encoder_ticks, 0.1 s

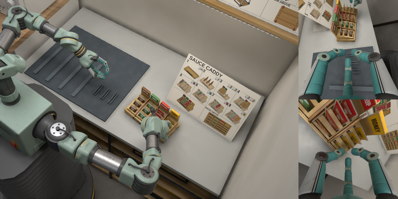R joints 90 85 -107 118 -141 64 -82, 461 -468 97, 50 -7 -86, 29 -93 24, 19, tips 0 -18 147, 15 9 147, -15 9 147. L joints 91 29 -91 115 -113 51 -77, 467 -77 223, 17 -70 -69, -92 -37 15, 17, tips 0 17 147, 14 -8 146, -14 -8 146. Torso joints 345. Base. Camera -289 -754 1575, 48 26 -84, 58 -81 9
3071,3012,829,3395,445,2772,1113,19,0,-18,147,15,9,147,-15,9,147,3079,2374,1014,3355,758,2630,1169,17,0,17,147,14,-8,146,-14,-8,146,345,0,0,2048

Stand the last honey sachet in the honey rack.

3106,2985,861,3329,518,2807,1025,37,0,-30,147,26,15,147,-26,15,147,3080,2374,1013,3354,757,2631,1169,18,0,17,147,15,-8,147,-14,-8,146,345,0,0,2048
